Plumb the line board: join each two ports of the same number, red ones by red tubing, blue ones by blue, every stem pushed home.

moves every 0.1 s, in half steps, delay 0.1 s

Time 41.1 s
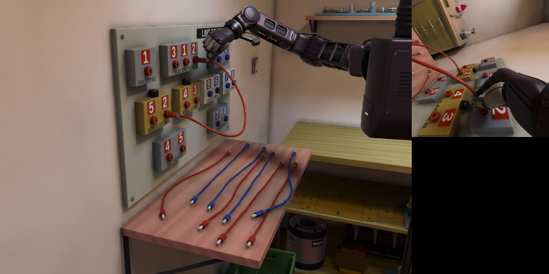C517 R502531562443582500463474411000t513531605i514546606m506537562r491534556l482533550e593527586

Rt500508498i501492498
Rt501518493i503481492m500500498r500500498l500500498
Rt503527487i506472486m500500497
Rt503530485i506469483r500500497l501500498
Rm500500497l501500498
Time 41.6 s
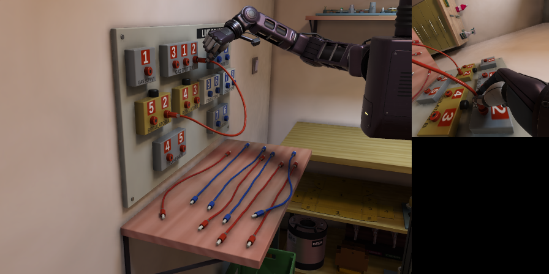C517 R501531562443582500463474411000t514533605i514544606m506537560r492534554l482533549e593527586

Rm500500497r500500498
R499500497r500500498l500500498
R497500501i506473484m500500497r500500498l500500498
R488502504t502524488i505476487r500500498
R478506507t501521490i504478489m500500498r500500498l500501498
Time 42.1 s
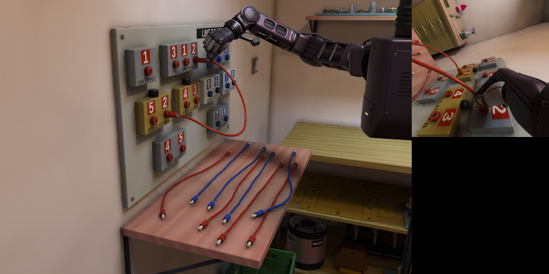C517 R501531562443582500463474411000t514535605i514542605m506537556r492534551l482533546e593527586

R471508512t502524488i505476487m500500498r500500498
R464510515t502526487i505474485r500501498l500501498
R466512516t502528486i505473484m500501498r500501498
Rl500501499
Rr500501499
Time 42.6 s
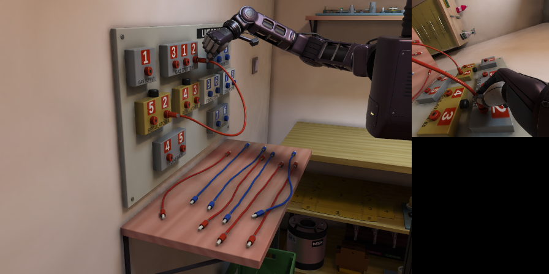C517 R500532562443582500464474410000t515535605i515542605m506537553r492535548l482534544e589528585

hold
hold
R465510513r500501499
R463510512
R463510512
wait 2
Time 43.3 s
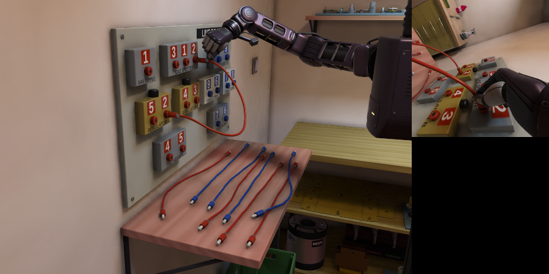C517 R500532562444583499464475410000t515535605i515542605m506538553r492536547l482535543e588528585

R461508512
hold
R467508507
hold
hold
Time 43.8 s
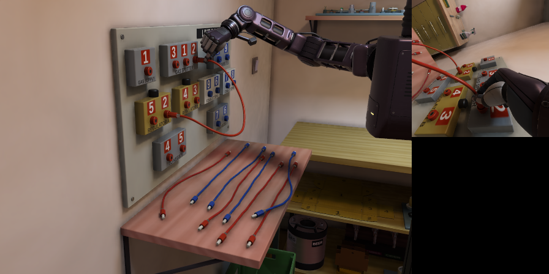C517 R499531562444583499464475410000t517535605i515542605m506538553r492536547l482535543e587527584

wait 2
R479506506
R489504502
R498500496
R507498493
R507496493
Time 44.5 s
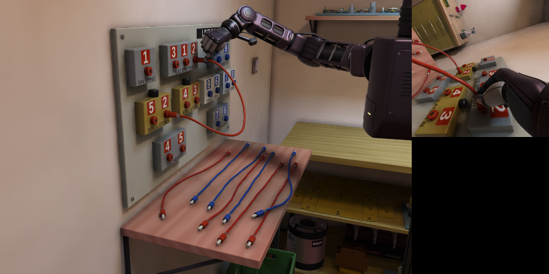C517 R499531562443582500463475411000t516535605i515542605m506538553r492536547l482535543e589527585

hold
Rt499520491i504479490l500501499
R504496493t499517493i503482492
R505498496t499520491i504480490
R505498496
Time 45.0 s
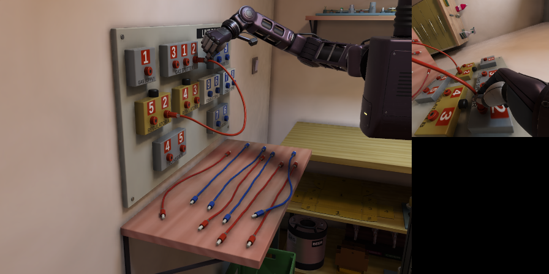C517 R499531562443582500463475411000t516534605i514542605m506538552r492536547l482535542e591527586

hold
hold
hold
Rt499519492i503482491m500500501r499500501l500499501
Rt498509496i501492496m500499504l501499503
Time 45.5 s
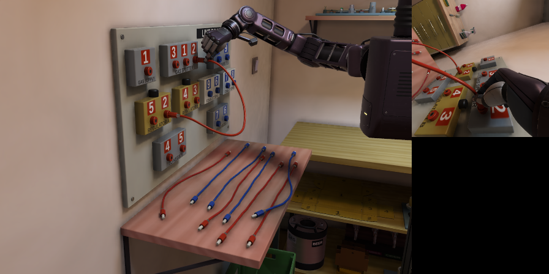C517 R499531562443582500463474411000t516535605i514542605m506538553r492536547l482536542e591527586

Rt497496499i499506500m500500506r500498504l501498505
Rt497490499i498511500m500499508r500498507
Rt497489500i498512500
Rt498489500i498512500m499500504
Rt499490500i500504500r500500502l500500501
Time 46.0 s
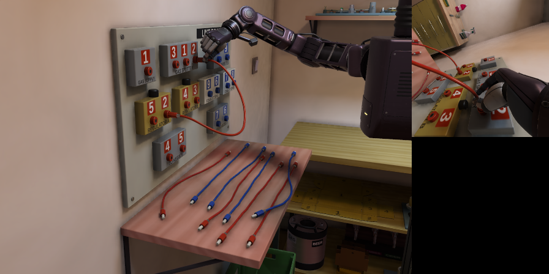C517 R499531561443582500463474411002t513529604i513552605m506536561r491534554l482533547e591528586

Rt499491501r500500502l500500501
Rt499491501l500500501
Rl500500501
Rt499491502l500500501
Rt499490502i500499500
hold
R506494506t499490502l501500501
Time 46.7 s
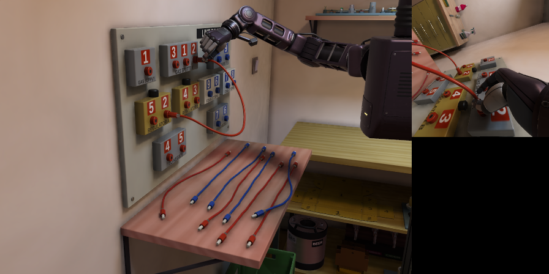C517 R499531561443582500463474411006t513526604i513554605m505537562r491534556l482533549e591528586

R505490503t499497501
R499488497t500505500
R498488496t501507499
R500486500
hold
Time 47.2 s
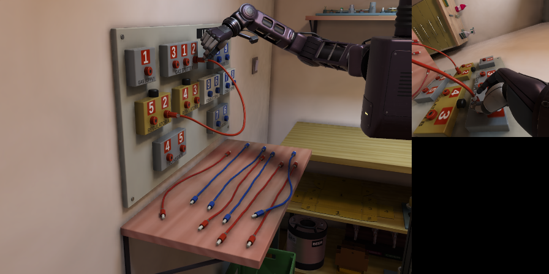C517 R500529563443582500463474411010t512523605i513554605m505537562r491534556l482533550e591527586

hold
hold
R501498496
R501498496t500497500i499503500
hold
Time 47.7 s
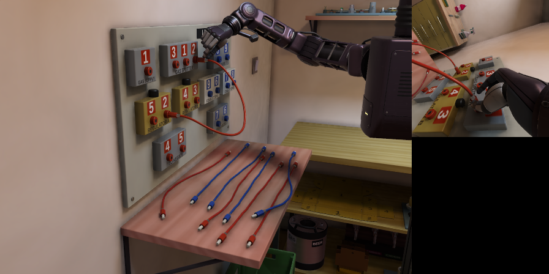C517 R500528563443582500463474411008t513525604i513554605m505537562r491534556l482533550e590526586

R501498498
R506488499t500499500
R513474499498502499500
R530478505493510496500
R547496517485522490500
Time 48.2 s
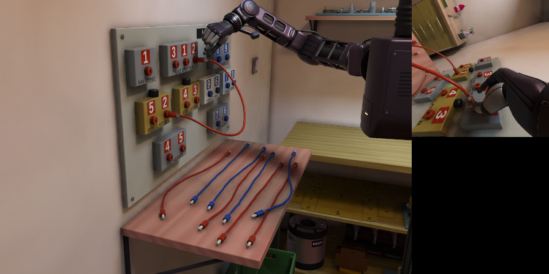C517 R501525563443582500462474411012t512522604i513556605m505537562r491534556l482533550e590526586

R554530534480530487500
R554562548479534484500
R549582556481536482500
R543586555484536480500
R538588554487536480500
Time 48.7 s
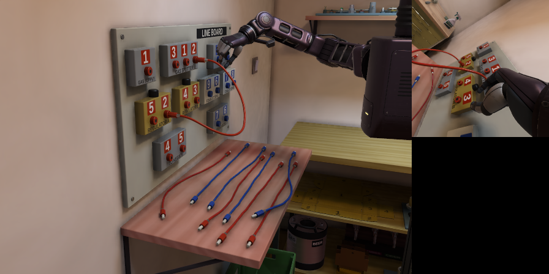C517 R515538575455589500435467431012t512522604i513556605m505537562r491534556l482533550e608528590

R536590555490534479500
R535588556493532481500
R533590558497534479500
R532590557501534481500
R529592558503532481500
